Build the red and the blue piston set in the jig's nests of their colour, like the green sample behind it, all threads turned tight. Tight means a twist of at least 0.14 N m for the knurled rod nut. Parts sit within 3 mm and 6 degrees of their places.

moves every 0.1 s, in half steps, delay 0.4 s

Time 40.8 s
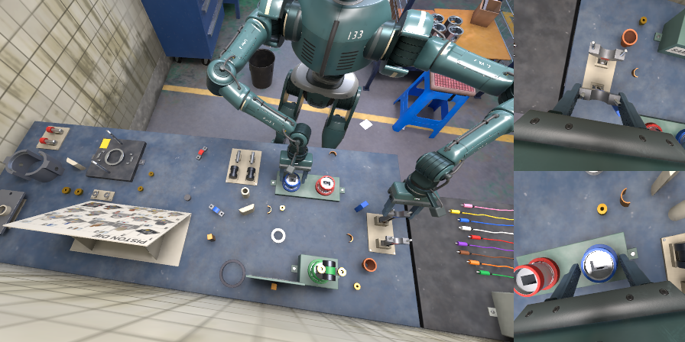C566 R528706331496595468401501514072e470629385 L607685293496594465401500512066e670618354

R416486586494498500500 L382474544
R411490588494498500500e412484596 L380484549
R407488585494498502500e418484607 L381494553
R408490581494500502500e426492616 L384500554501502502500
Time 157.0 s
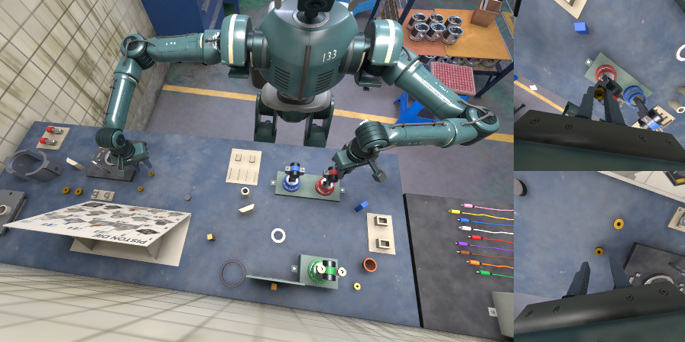C566 R384701343500600500406500466036e401628414 L567676326499600501401499484019e641633340

L500502500500618502500
L500502500500616502500
L498502500500616502500
L498502500500618502500e502496500
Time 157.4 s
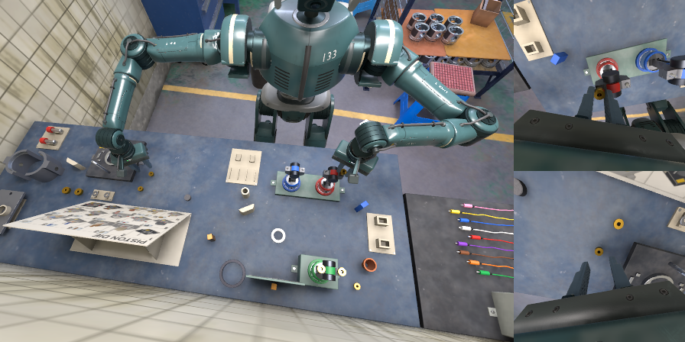C566 R384701343500600500406500466036e401628414 L567676326499600501422499563019e641633340

L500502500500618502500
L500502500500616502500
L500502500500616502500
L500502500500618502500
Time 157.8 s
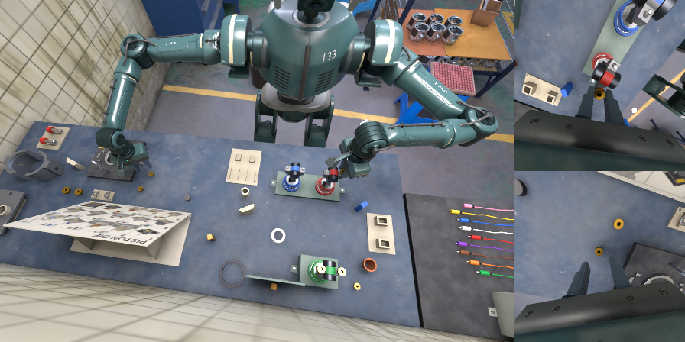C566 R384701343500600500406500466036e401628414 L567676326499600501506499600019e641633340

L500502500500618502500
L500502500500618502500
L498502500500616502500e500496500
L498502500500616502500
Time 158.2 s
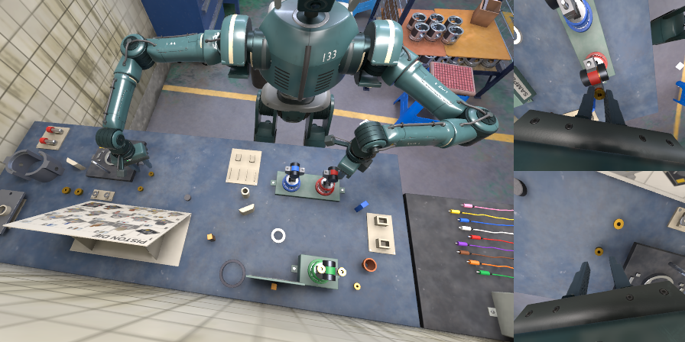C566 R384701343500600500406500466036e401628414 L567677326499600501572500570019e641633340

L500502500500618502500
L500502500500618504500
L500502500500616504500
L500502500500608502500
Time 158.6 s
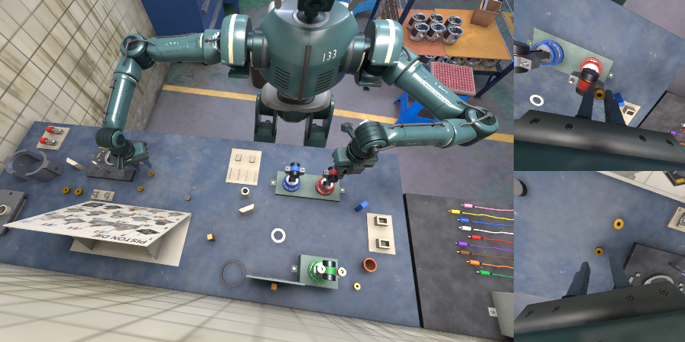C566 R384701343500600500406500466036e401628414 L567677326499600501600501492019e641634340

L500500500500570500500
L498500500500528500500
hold
hold
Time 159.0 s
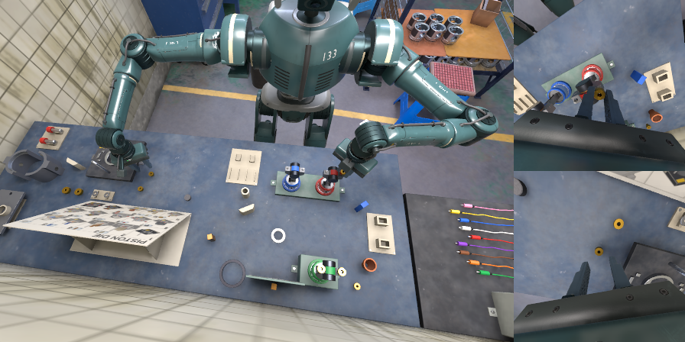C566 R384701343500600500406500466036e401628413 L567677326499600501561501421019e641634340

R500518498 L500502500500500502510
R502538496 L500502500500492500509
R502552498 L500500500500452500500e500494500
R502554498 L500500500500410500500
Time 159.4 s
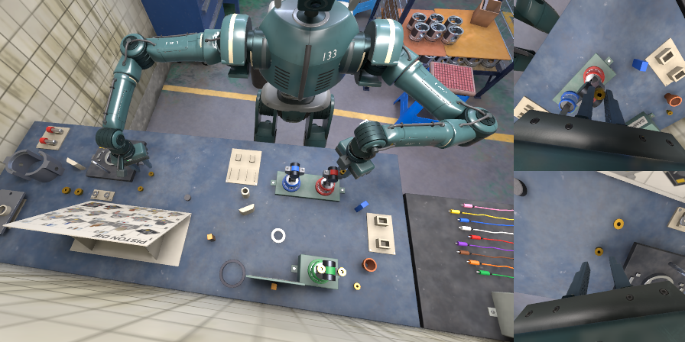C566 R384701343500600500406500466036e401628413 L567677326499600501542501409019e640634340

R500550500500500498500 L500498500500388498500
R500540500 L500500500502384498500
R500524502 L500500500502384498500
L502500500500384498500e504494502
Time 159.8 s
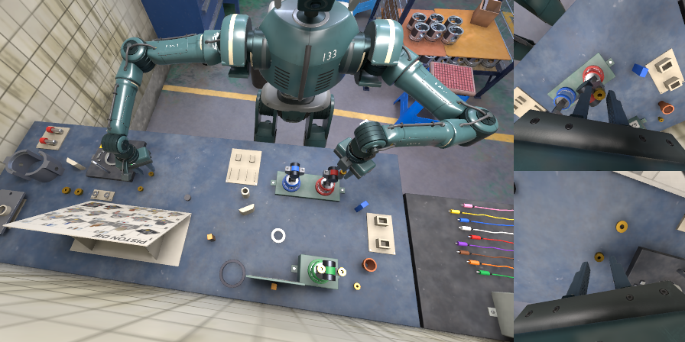C566 R384710343500600500406500466036e401630411 L567677326499600501569501428028e641633340

R500500500 L500500500500382498500
L500500500500382498500
L500500500500384498500
L500500500500384498500
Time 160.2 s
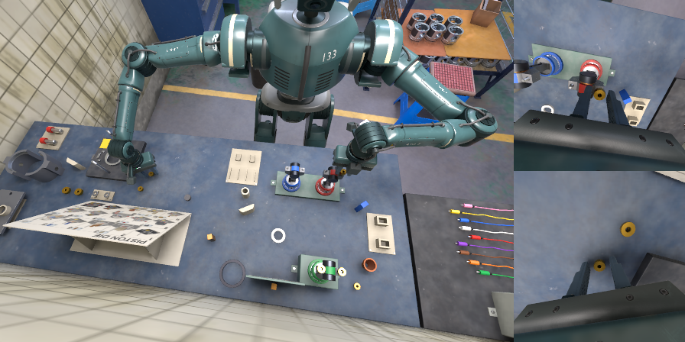C566 R384716342501600500406501466036e401632409 L567677326499600502600501493028e641634340

L500500500500384498500
L500500500500384498500e500498500
L500500500500384498500
L500500500500382498500
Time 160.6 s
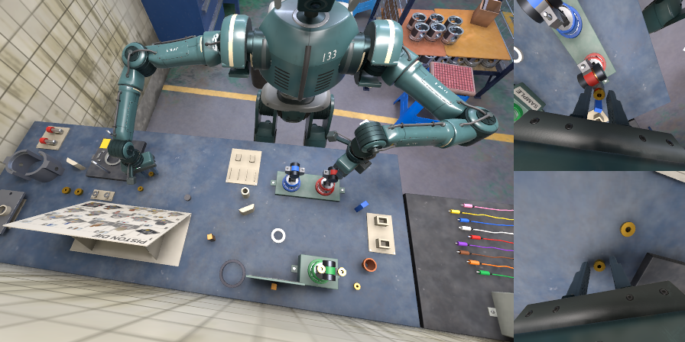C566 R384716342500600500406500466036e401632409 L567677326499600501563500577028e641634340

L500500500500382500500e502498502
L500500500500384500500
L500500500502384498500
L500500500502384498500
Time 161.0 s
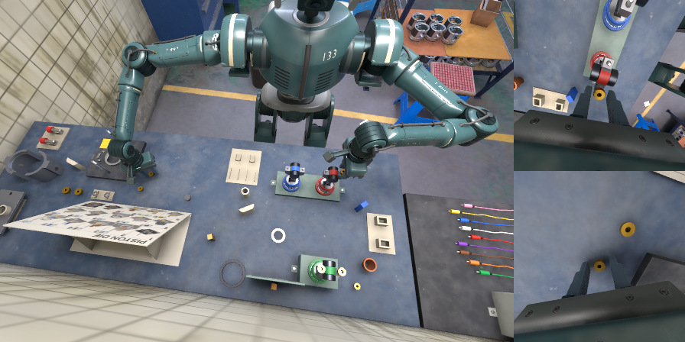C566 R384716342500600500406500466036e401632409 L567677326499600501495499600028e641634340

L500500500500382498500e502494500
L500500500500382498500
L500500500500384498500
L500500500500384498500
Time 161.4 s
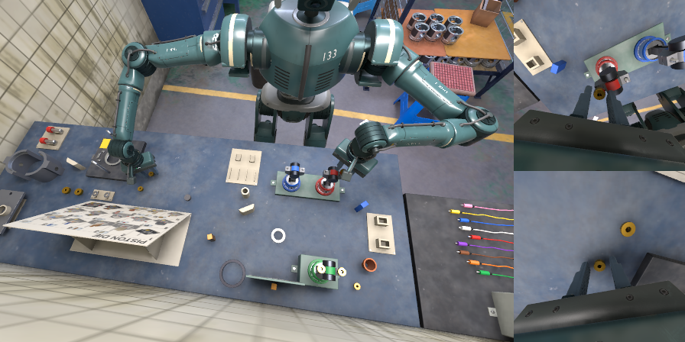C566 R384716342500600500406500466036e401632409 L567677326499600501416498554028e641634340

L500500500500384498500
L500500500500384500500
L500500500500382500500e502494502
L500500500500390498488
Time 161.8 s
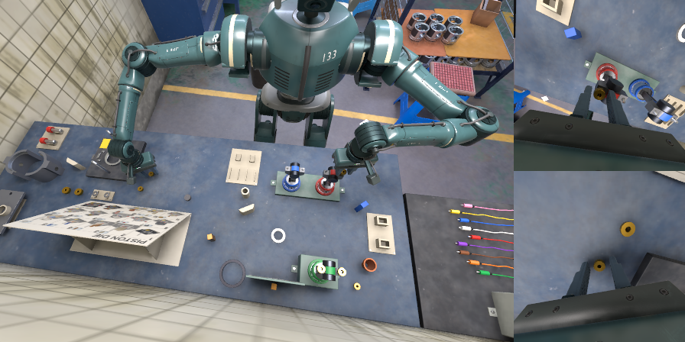C566 R384716342500600500406500466036e401632409 L567677326499600501401499483028e641633340

L500500500500430498500
hold
L500500500500496500500
L500500500500508500500
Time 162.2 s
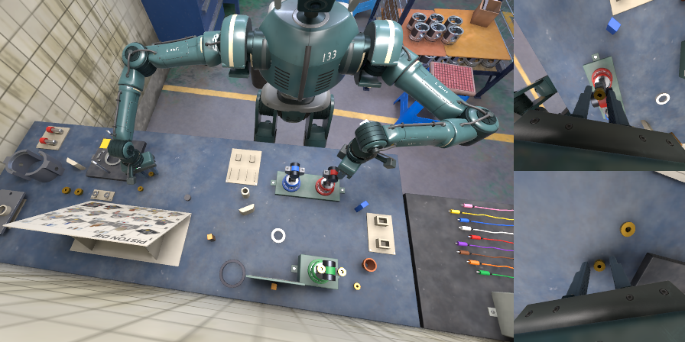C566 R384716342500600500406500466036e401632409 L567677326499600501447500415028e641634340

L500500500500548500496
L500500500500590502500
L500500500500612502500
L500500500500616502500
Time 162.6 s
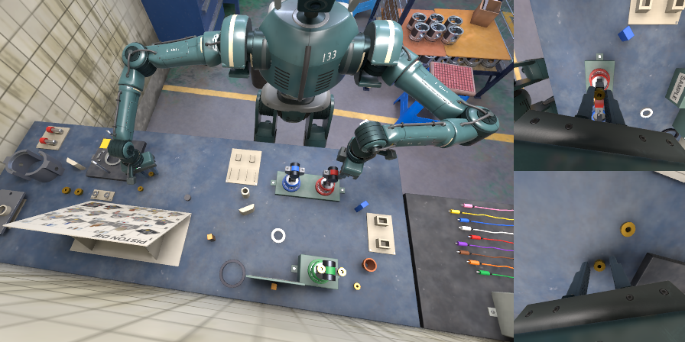C566 R384716342500600500406500466036e401632409 L567677326499600501466500406019e641633340

L498500500500616502500
L498500500500616502500e500498500
L500500500500618502500
L500502500500618502500
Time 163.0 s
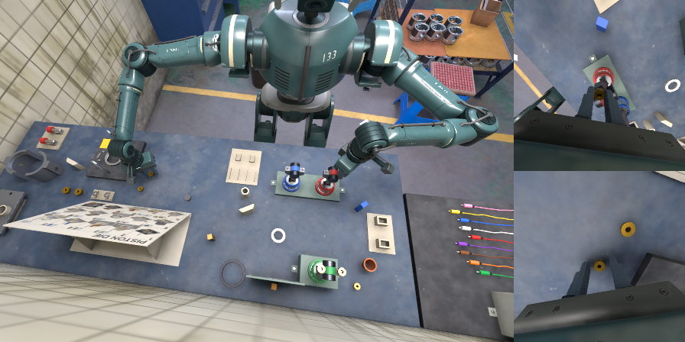C566 R384716342500600500406500466036e401632409 L567677326499600501417500445019e641634340

L500502500500616502500
L500500500500616502500
L500500500500616502500e502492500
L500500502500618502500
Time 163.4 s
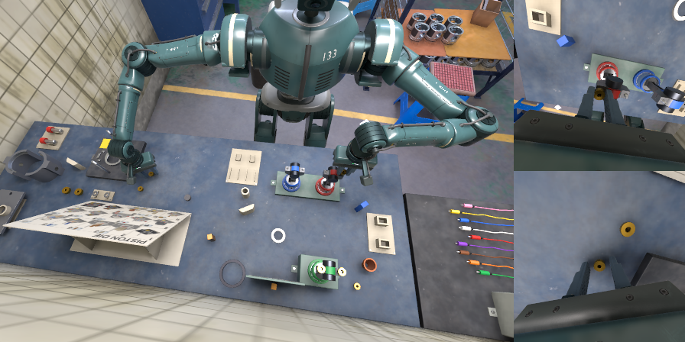C566 R384716342500600500406500466036e401632409 L567677326499600501403499526019e641634340

L500500502500618502500
L500502500500618502500
L500502500500616502500
L500502500500616502500
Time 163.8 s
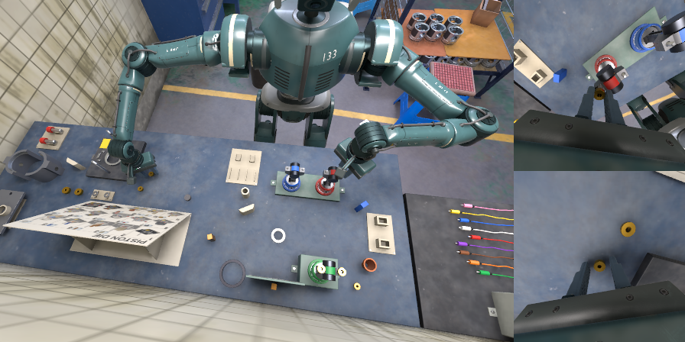C566 R384716343500600500406500466036e401632409 L567677326499600501465499594019e641633340

L500502500500616502500
L500502500500618502500e500494500
L498502500500618502500
L500502500500616502500
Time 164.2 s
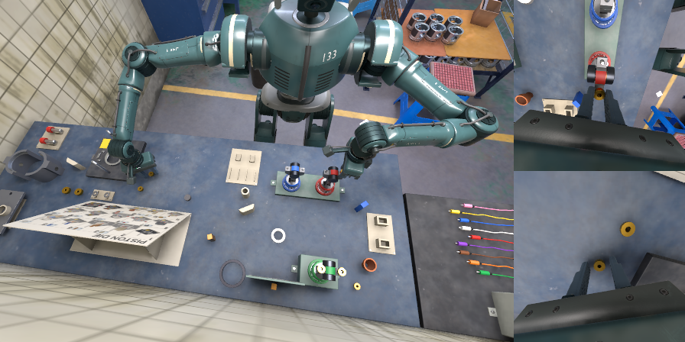C566 R384716342500600500406500466036e401632409 L567677326499600501537500593019e641634340

L500502500500616502500
L500502500500618502500
L500502500500618502500
L500502500500616502500
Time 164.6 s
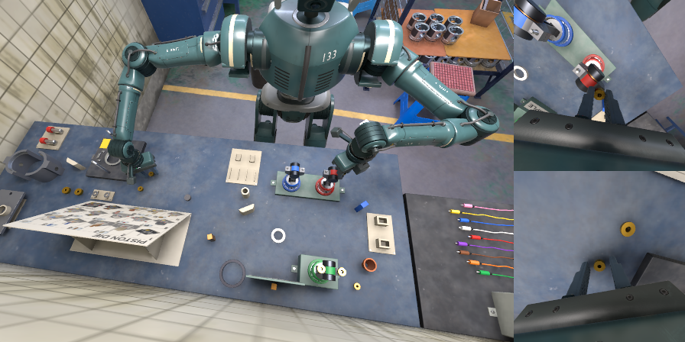C566 R384716342500600500406500466036e401632409 L567677326499600501594500534019e641633340

L498502500500616502500e502494500
L498502500500610502500
L500502500500570502500
R500500500 L500502500500528502500
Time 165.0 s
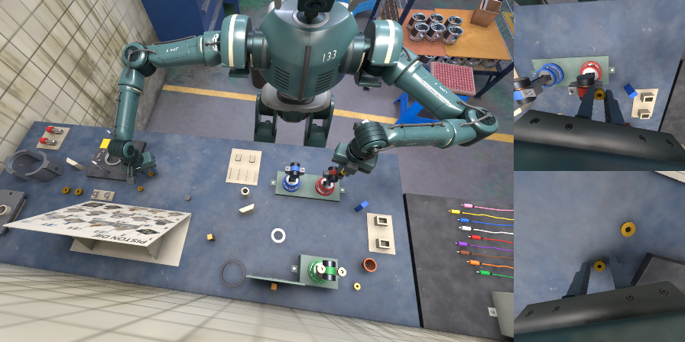C566 R384716342500600500406500466036e401632409 L567677326499600501588501452019e641634340

hold
hold
L500502500500498500510
R500500502500500502480 L500502500500492500509
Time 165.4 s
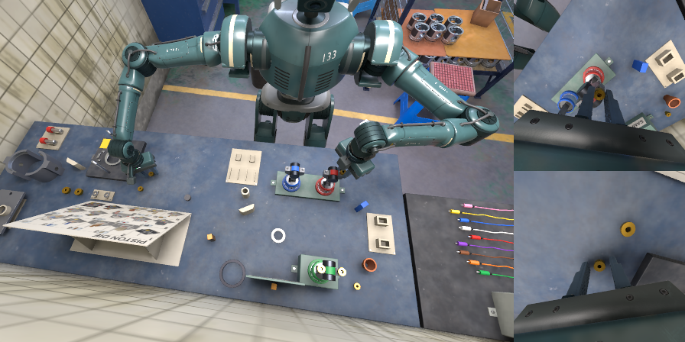C566 R384716342500600500406500466036e401632409 L567677326499600501542501409019e641633340

L500500500502452500500
L500498500500410500500
L500500500500388498500
L500500500500384498500
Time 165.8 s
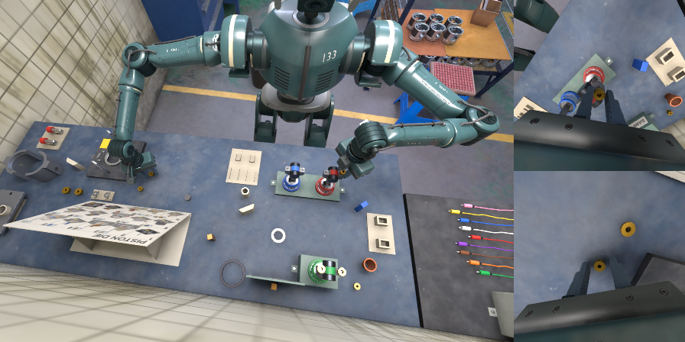C566 R384716343500600500406500466036e401632409 L567677326499600501543501410026e641633340

L500500500500382498500
R500500500500500500494 L500500500500382498500e500496500
L500500500500384498500
L500500500500384498500
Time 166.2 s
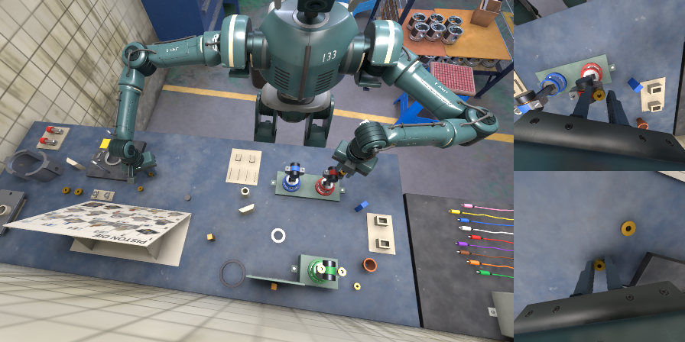C566 R384716343500600500406500466020e401632409 L567677326499600501588501453028e641634340

R500500500 L500500500500384498500
L498500500500384500500e500496500
L498500500500382500500
L500500500500382498500
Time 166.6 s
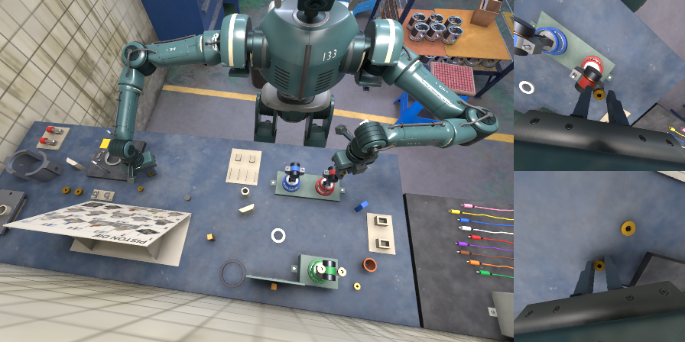C566 R384716343500600500406500466020e401631409 L567677326499600501594500535028e641634340

L502500500502384498500
L500500500502384498500
L500500500500382498500e502494500
L500500500500384498500
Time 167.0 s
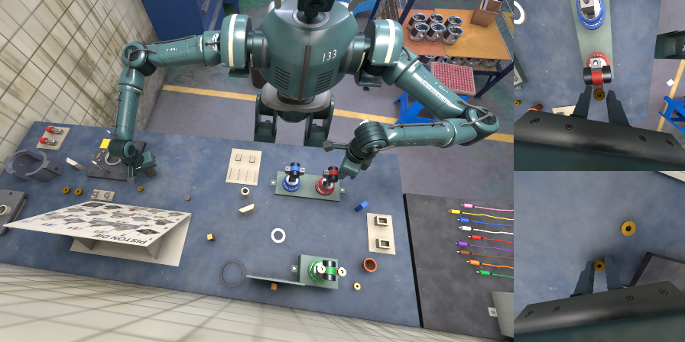C566 R384716343500600500406500466020e401632409 L567677326499600501526500597028e641634340

L500500500500384498500
L500500500500384498500
L500500500500382498500
L500500500500382500500
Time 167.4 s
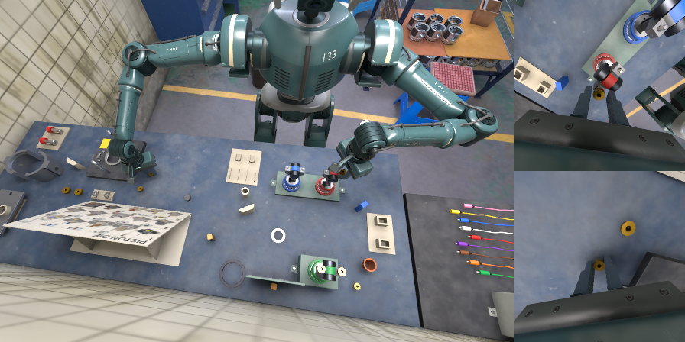C566 R384716343500600500406500466020e401632409 L567677326499600501445499584028e641633340

L500500500500384500500e502496502
L500500500500384498500
L500500500500384498500
L500500500500382498500
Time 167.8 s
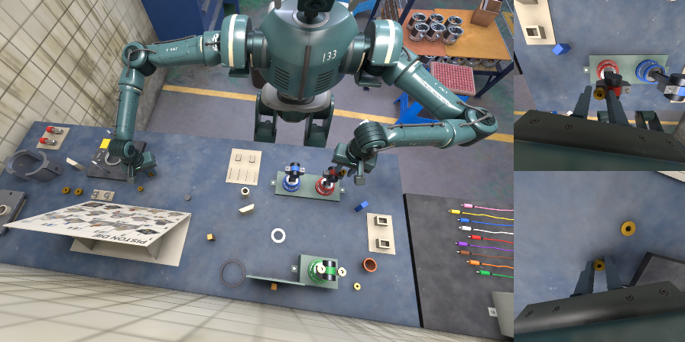C566 R384716343500600500406500466020e401632409 L567677326499600501401499514028e641634340

L500500500500382500500
L500500500500392500488
L500500500500430500500e504494502
hold
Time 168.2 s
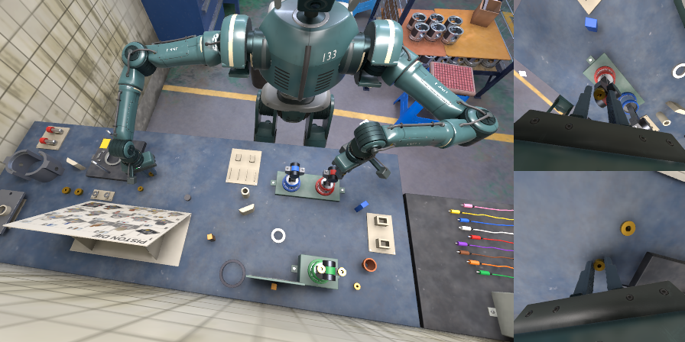C566 R384716343500600500406500466020e401632409 L567677326499600501424500435028e641634340

hold
hold
hold
hold
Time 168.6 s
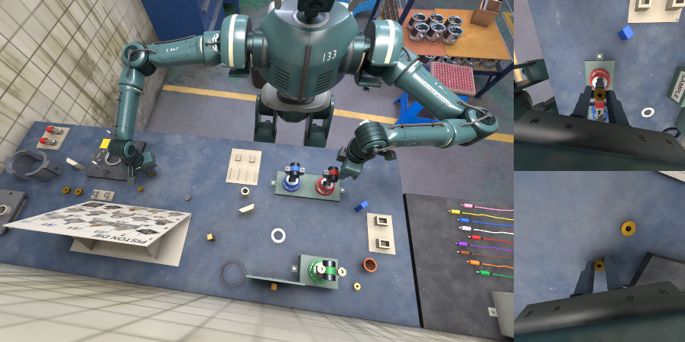C566 R384716343500600500406500466020e401632409 L567677326499600501466500406028e641634340

hold
L500500500500508500500
L500500500500546500496
L500500500500590500500
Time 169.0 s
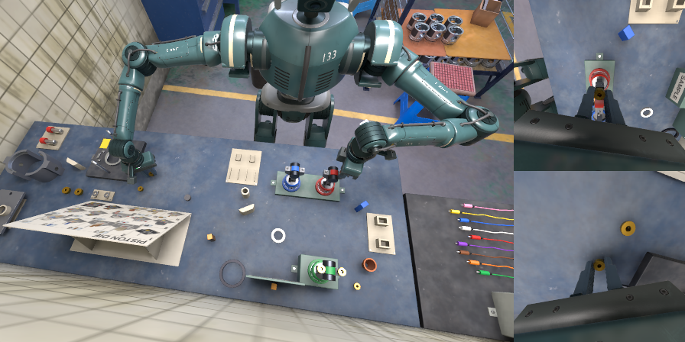C566 R384716343500600500406500466020e401632409 L567677326498600501466500406019e641633340

L500500500500612500500
L500500500500616502500
L500500500500616502500
L500500500500616502500
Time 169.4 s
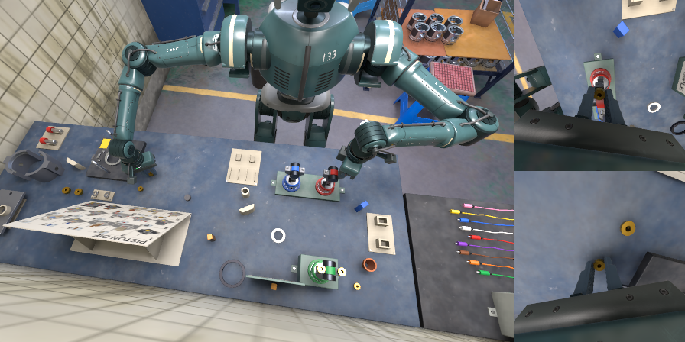C566 R384716343500600500406500466020e401632409 L567677326499600501438500422019e641634340

L500500500500616502500e500494500
L500500500500616502500
L500500500500618502500
L500500500500618502500
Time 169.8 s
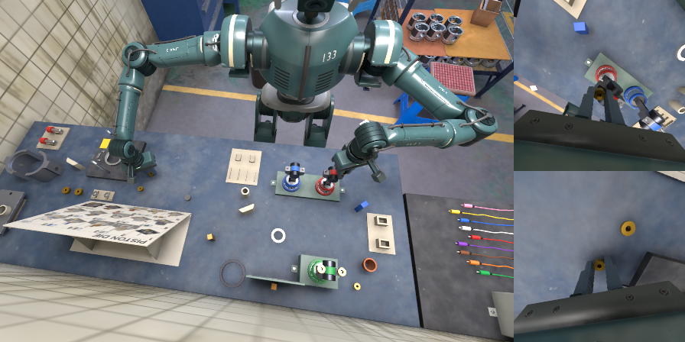C566 R384716343500600500406500466020e401632409 L567677326499600501401499484019e641634340

L498500500500616502500
L498500500500616502500
L500500500500616502500e504494502
L500500500500618502500
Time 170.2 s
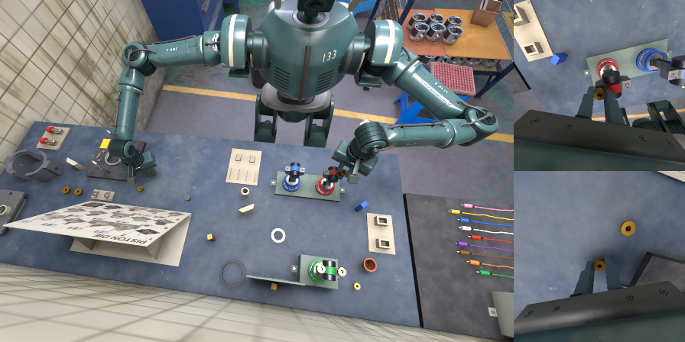C566 R384716343500600500406500466020e401632409 L567677326499600501422499563019e641634340

L500500500500618502500
L500500500500616502500
L500502500500616502500
L500502502500616502500
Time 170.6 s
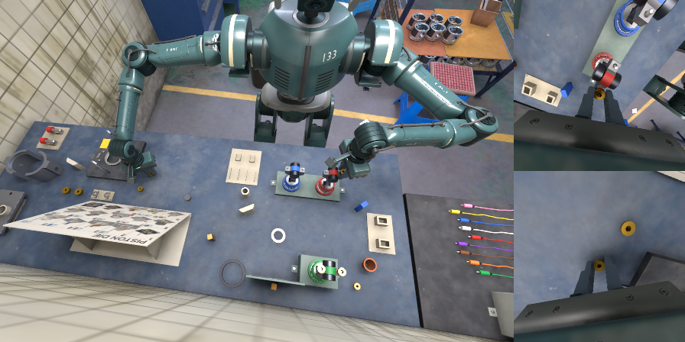C566 R384716343500600500406500466020e401632409 L567677326499600501506499600019e641633340

L500500502500616502500
L500502500500618502500e500494500
L500502500500618502500
L500500500500616502500
